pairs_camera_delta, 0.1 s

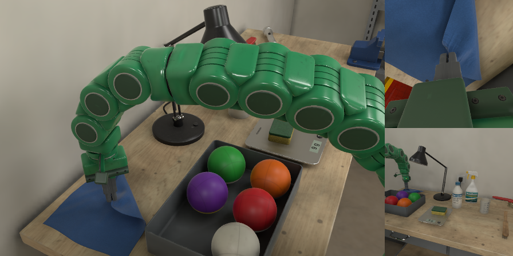R -196 159 900, 1 82 58, 94 -20 27, 2. Camera 703, -1 -82 -58

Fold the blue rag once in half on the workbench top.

position x=-30 y=+11 z=-20 rotation rx=+0.0 ry=-3.3 rz=-2.3 grip=+1
